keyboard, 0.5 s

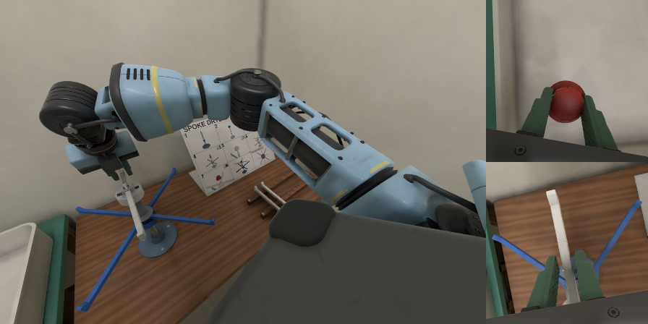R -328 292 328, -23 93 29, 78 0 63, 21. L -598 362 -127, -17 91 38, 92 1 39, 34. Base. Head -50 38. Camera 1297, 0 61 79, 100 0 0

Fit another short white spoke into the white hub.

R> d6 r16 w1 z5 L> x12
